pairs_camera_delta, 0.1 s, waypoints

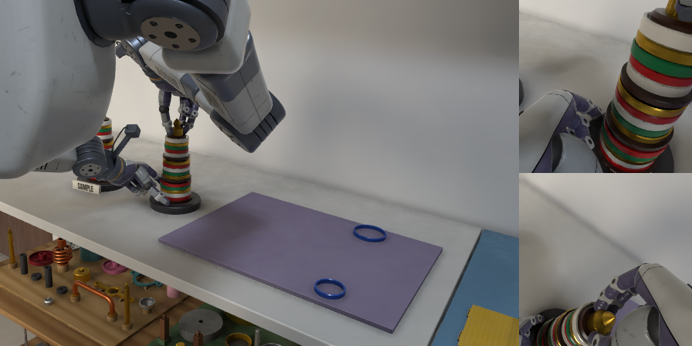R -192 -104 1128, -7 94 32, 61 -21 76, 22, tips 15 28 124, 24 64 125, 6 65 125, -10 43 56, -22 42 51. L -231 52 1174, 65 68 34, 13 34 -93, 52, tips 22 -1 125, 19 -94 126, 6 -44 73, -10 -40 65, -21 -40 59. Base. Camera 468, 7 -94 -32

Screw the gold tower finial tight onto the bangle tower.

R: position x=+0 y=+1 z=+2 rotation rx=+1.9 ry=-28.8 rz=-10.0 grip=+7 thumb thumb_x=+0 thumb_y=-3 thumb_z=+0 index index_x=+0 index_y=+4 index_z=+0 middle middle_x=+0 middle_y=+4 middle_z=+0 ring ring_x=+0 ring_y=-1 ring_z=+1 little little_x=+1 little_y=-1 little_z=+1 | L: position x=-3 y=+13 z=+4 rotation rx=-0.9 ry=-0.8 rz=+1.2 grip=+1 thumb thumb_x=-7 thumb_y=+0 thumb_z=+0 index index_x=-4 index_y=+0 index_z=+0 middle middle_x=+0 middle_y=+0 middle_z=+0 ring ring_x=+0 ring_y=+0 ring_z=+1 little little_x=+0 little_y=+0 little_z=+0 | base forward=+0 left=+0 turn_left=+0.0
